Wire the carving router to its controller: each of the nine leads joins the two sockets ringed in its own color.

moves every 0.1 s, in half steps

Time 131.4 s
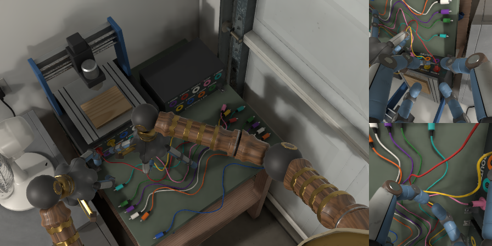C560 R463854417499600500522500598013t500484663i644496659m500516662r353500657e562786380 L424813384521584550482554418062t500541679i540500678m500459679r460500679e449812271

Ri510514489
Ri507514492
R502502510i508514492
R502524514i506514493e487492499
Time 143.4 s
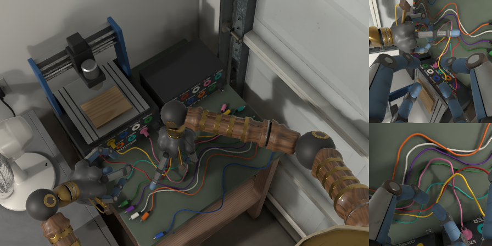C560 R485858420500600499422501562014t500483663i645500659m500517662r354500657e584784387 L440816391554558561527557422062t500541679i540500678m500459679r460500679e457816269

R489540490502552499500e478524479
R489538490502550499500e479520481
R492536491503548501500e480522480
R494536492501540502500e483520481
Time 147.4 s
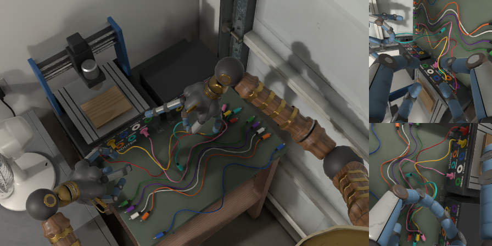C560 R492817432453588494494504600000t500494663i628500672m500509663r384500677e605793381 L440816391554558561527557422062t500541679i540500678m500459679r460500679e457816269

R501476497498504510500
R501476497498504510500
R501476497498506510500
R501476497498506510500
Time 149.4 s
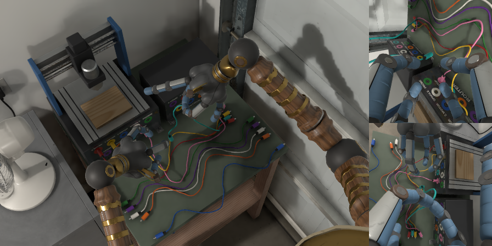C560 R492793432442581494500507600000t500494663i628500672m500509663r384500677e607788384 L465832418544564563532554422062t500541679i540500678m500459679r460500679e467815278

hold
hold
hold
hold
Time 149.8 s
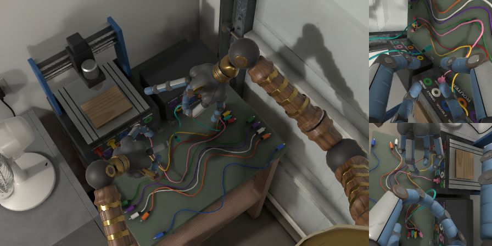C560 R492793432442581494500507600000t500494663i628500672m500509663r384500677e607788384 L466832418544564563532554422062t500541679i540500678m500459679r460500679e467815278

hold
hold
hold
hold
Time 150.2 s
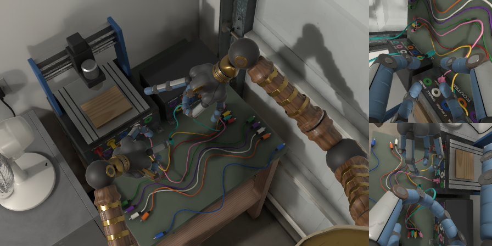C560 R492793432442581494500507600000t500494663i628500672m500509663r384500677e607788384 L466832418544564563532554422062t500541679i540500678m500459679r460500679e467815278

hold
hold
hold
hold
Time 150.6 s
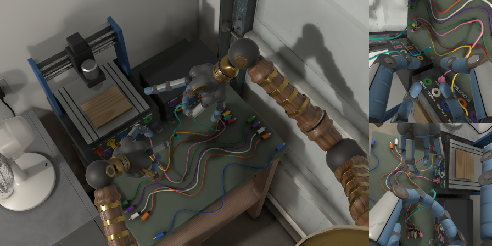C560 R492793432442581494500507600000t500494663i628500672m500509663r384500677e607788384 L466832418544564563532554422062t500541679i540500678m500459679r460500679e467815278

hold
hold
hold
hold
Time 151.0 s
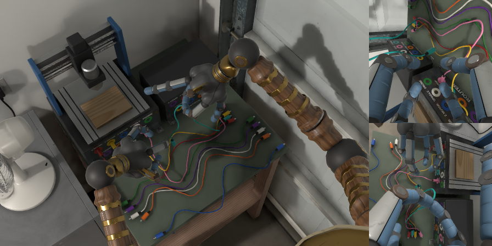C560 R492793432442581494500507600000t500494663i628500672m500509663r384500677e607788384 L466832418544564563532554422062t500541679i540500678m500459679r460500679e467815278

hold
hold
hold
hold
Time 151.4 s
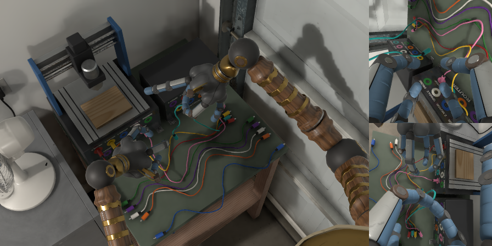C560 R492793432442581494500507600000t500494663i628500672m500509663r384500677e607788384 L466832418544564563532554422062t500541679i540500678m500459679r460500679e467815278

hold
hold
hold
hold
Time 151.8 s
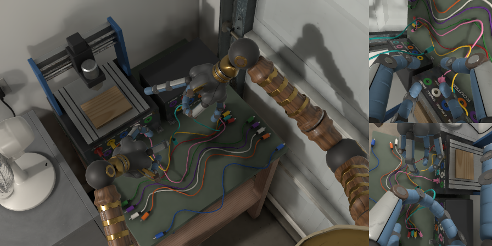C560 R492793432442581494500507600000t500494663i628500672m500509663r384500677e607788384 L466832418544564563532554422062t500541679i540500678m500459679r460500679e467815278

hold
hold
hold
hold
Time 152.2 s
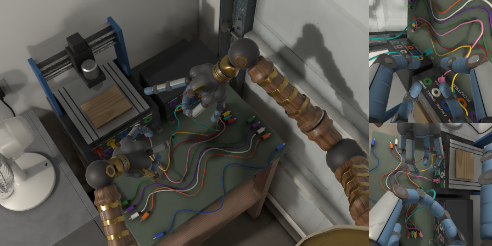C560 R492793432442581494500507600000t500494663i628500672m500509663r384500677e607788384 L466832418544564563532554422062t500541679i540500678m500459679r460500679e467815278

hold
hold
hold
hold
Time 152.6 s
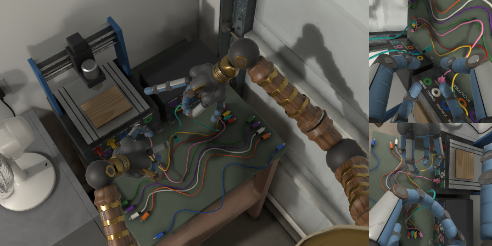C560 R492793432442581494500507600000t500494663i628500672m500509663r384500677e607788384 L466832418544564563532554422062t500541679i540500678m500459679r460500679e467815278

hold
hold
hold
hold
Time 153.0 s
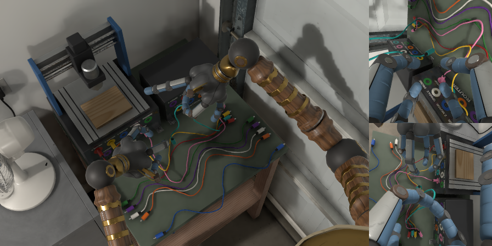C560 R492793432442581494500507600000t500494663i628500672m500509663r384500677e607788384 L466832418544564563532554422062t500541679i540500678m500459679r460500679e467815278

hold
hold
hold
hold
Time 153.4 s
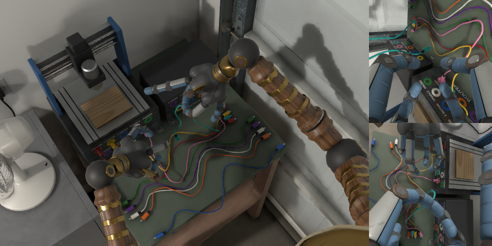C560 R492793432442581494500507600000t500494663i628500672m500509663r384500677e607788384 L466832418544564563532554422062t500541679i540500678m500459679r460500679e467815278

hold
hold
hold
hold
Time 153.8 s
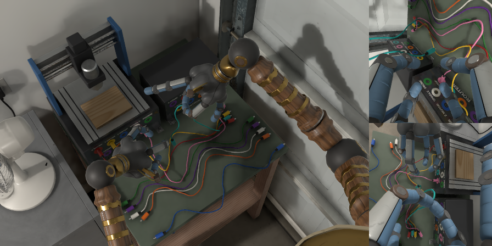C560 R492793432442581494500507600000t500494663i628500672m500509663r384500677e607788384 L466832418544564563532554422062t500541679i540500678m500459679r460500679e467815278

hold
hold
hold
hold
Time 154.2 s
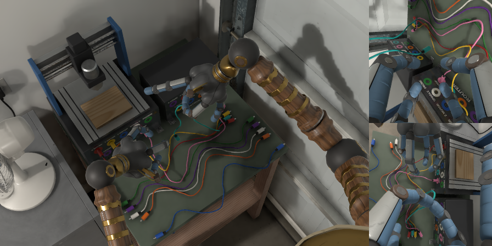C560 R492793432442581494500507600000t500494663i628500672m500509663r384500677e607788384 L466832418544564563532554422062t500541679i540500678m500459679r460500679e467815278

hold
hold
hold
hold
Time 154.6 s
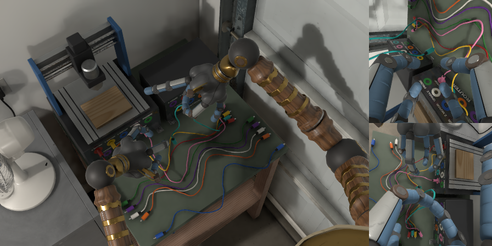C560 R492793432442581494500507600000t500494663i628500672m500509663r384500677e607788384 L466832418544564563532554422062t500541679i540500678m500459679r460500679e467815278

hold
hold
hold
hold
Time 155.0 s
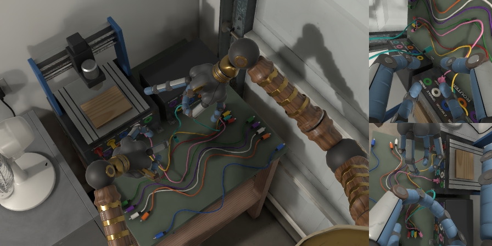C560 R492793432442581494500507600000t500494663i628500672m500509663r384500677e607788384 L466832418544564563532554422062t500541679i540500678m500459679r460500679e467815278

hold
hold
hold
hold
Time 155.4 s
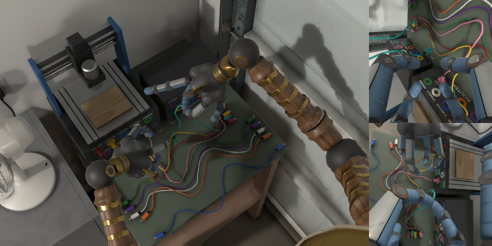C560 R492793432442581494500507600000t500494663i628500672m500509663r384500677e607788384 L466832418544564563532554422062t500541679i540500678m500459679r460500679e467815278

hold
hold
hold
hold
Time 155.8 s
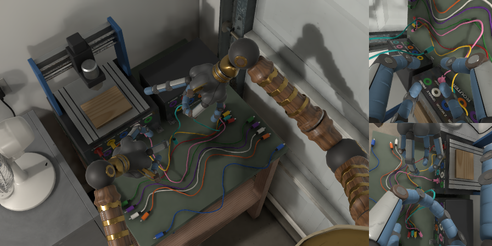C560 R492793432442581494500507600000t500494663i628500672m500509663r384500677e607788384 L466832418544564563532554422062t500541679i540500678m500459679r460500679e467815278

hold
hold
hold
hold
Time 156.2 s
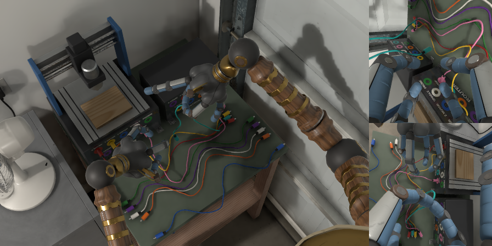C560 R492793432442581494500507600000t500494663i628500672m500509663r384500677e607788384 L466832418544564563532554422062t500541679i540500678m500459679r460500679e467815278

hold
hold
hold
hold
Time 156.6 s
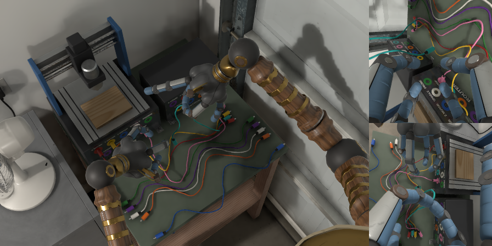C560 R492793432442581494500507600000t500494663i628500672m500509663r384500677e607788384 L466832418544564563532554422062t500541679i540500678m500459679r460500679e467815278

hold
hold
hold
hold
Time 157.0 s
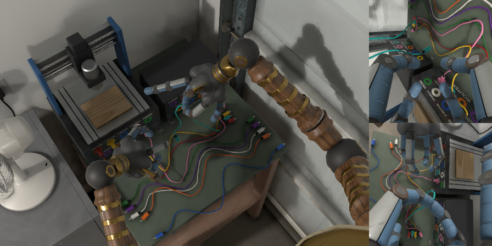C560 R492793432442581494500507600000t500494663i628500672m500509663r384500677e607788384 L466832418544564563532554422062t500541679i540500678m500459679r460500679e467815278

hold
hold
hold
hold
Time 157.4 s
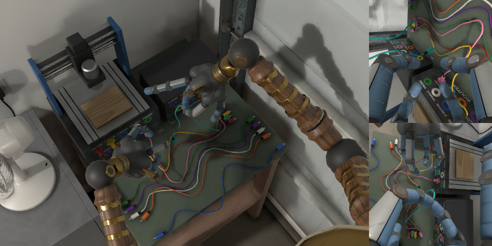C560 R492793432442581494500507600000t500494663i628500672m500509663r384500677e607788384 L466832418544564563532554422062t500541679i540500678m500459679r460500679e467815278

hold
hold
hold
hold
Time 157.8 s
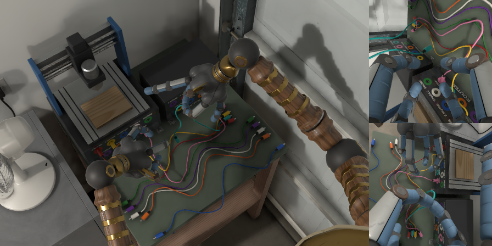C560 R492793432442581494500507600000t500494663i628500672m500509663r384500677e607788384 L466832418544564563532554422062t500541679i540500678m500459679r460500679e467815278

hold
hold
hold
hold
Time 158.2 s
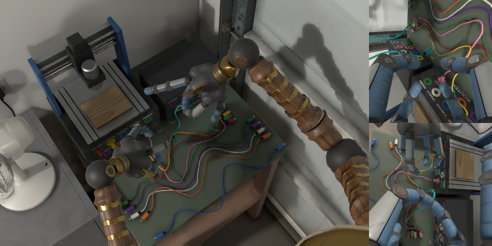C560 R492793432442581494500507600000t500494663i628500672m500509663r384500677e607788384 L466832418544564563532554422062t500541679i540500678m500459679r460500679e467815278

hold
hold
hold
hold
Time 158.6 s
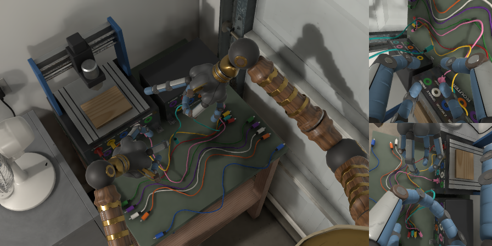C560 R492793432442581494500507600000t500494663i628500672m500509663r384500677e607788384 L466832418544564563532554422062t500541679i540500678m500459679r460500679e467815278

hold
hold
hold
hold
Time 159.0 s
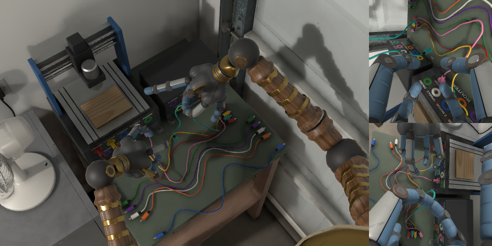C560 R492793432442581494500507600000t500494663i628500672m500509663r384500677e607788384 L466832418544564563532554422062t500541679i540500678m500459679r460500679e467815278

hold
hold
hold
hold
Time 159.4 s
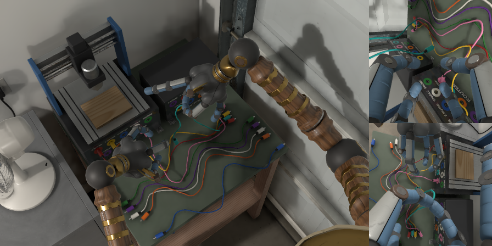C560 R492793432442581494500507600000t500494663i628500672m500509663r384500677e607788384 L466832418544564563532554422062t500541679i540500678m500459679r460500679e467815278

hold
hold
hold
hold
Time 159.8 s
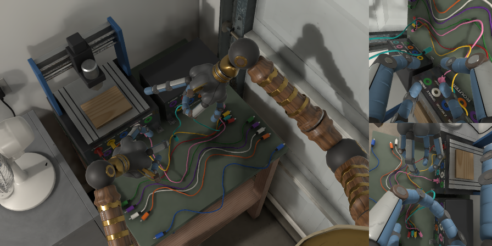C560 R492793432442581494500507600000t500494663i628500672m500509663r384500677e607788384 L466832418544564563532554422062t500541679i540500678m500459679r460500679e467815278

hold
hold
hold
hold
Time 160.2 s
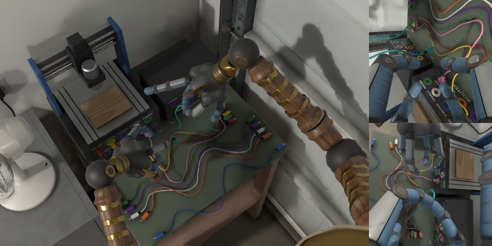C560 R492793432442581494500507600000t500494663i628500672m500509663r384500677e607788384 L466832418544564563532554422062t500541679i540500678m500459679r460500679e467815278

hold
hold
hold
R499498498500476500500 L507498486
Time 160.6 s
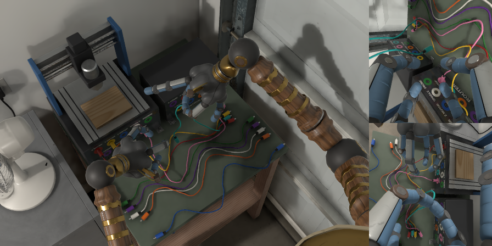C560 R492793432442581493498507600000t500494663i628500672m500509663r384500677e607788384 L466832418544564563532554422062t500541679i540500678m500459679r460500679e467815278

R498498501500452500500 L515500474
R498496501500444500500e475444537 L518500470
R497496499500444500500 L517500473
R498496501500444500500 L510498483
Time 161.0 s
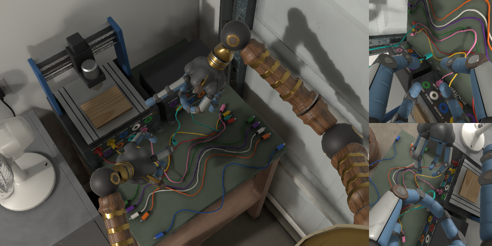C560 R492793432450581470457507590000t500494663i628500672m500509663r384500677e602779391 L469833413544564563532554422062t500541679i540500678m500459679r460500679e470818273

R497498499500444500500e450440535
R495496498500444500500e458416543
R495496498502448499500e464404542
R500496500502468499500 L500498496
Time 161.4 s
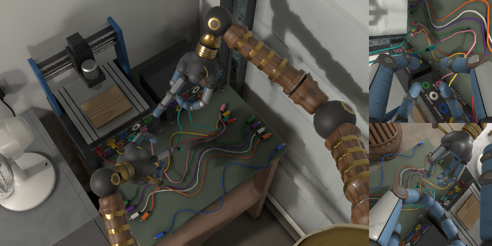C560 R492792432465581453425507566000t500494663i628500672m500509663r384500677e594762399 L469833413544564563532554422062t500541679i540500678m500459679r460500679e470819273

hold
hold
hold
hold
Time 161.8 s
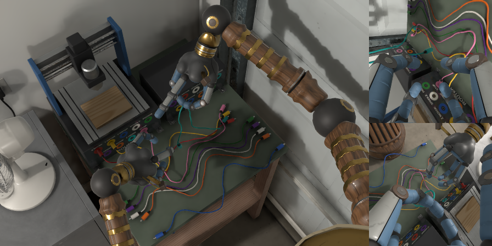C560 R492792432466581452424507565000t500494663i628500672m500509663r384500677e593760400 L470833412544564563532554422062t500541679i540500678m500459679r460500679e470819273

hold
R498498495 L497498497
R498498495 L497498497
R498498495
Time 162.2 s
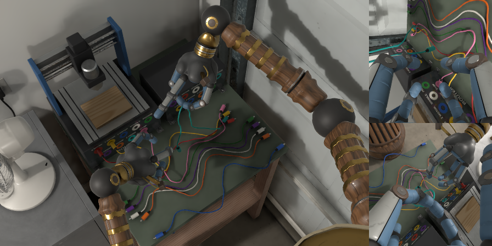C560 R492793432466581452424507565000t500494663i628500672m500509663r384500677e593761400 L469833412544564563532554422062t500541679i540500678m500459679r460500679e470819273

hold
hold
hold
hold
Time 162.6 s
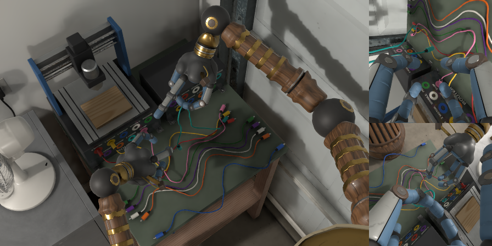C560 R492793432466581452424507565000t500494663i628500672m500509663r384500677e593761400 L469833412544564563532554422062t500541679i540500678m500459679r460500679e470819273

hold
hold
hold
hold
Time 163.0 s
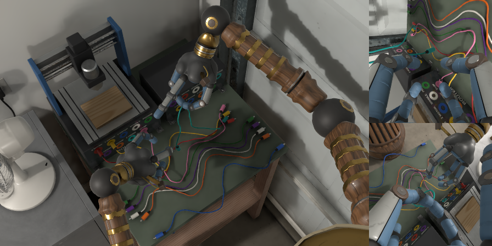C560 R492793432466581452424507565000t500494663i628500672m500509663r384500677e593761400 L469833412544564563532554422062t500541679i540500678m500459679r460500679e470819273

hold
hold
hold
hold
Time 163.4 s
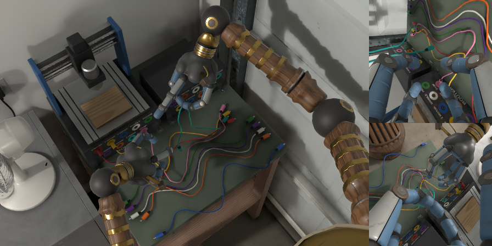C560 R492793432466581452424507565000t500494663i628500672m500509663r384500677e593761400 L469833412544564563532554422062t500541679i540500678m500459679r460500679e470819273

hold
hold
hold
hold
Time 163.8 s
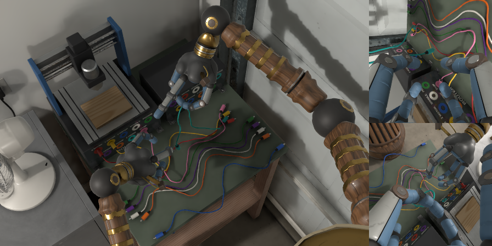C560 R492793432466581452424507565000t500494663i628500672m500509663r384500677e593761400 L469833412544564563532554422062t500541679i540500678m500459679r460500679e470819273

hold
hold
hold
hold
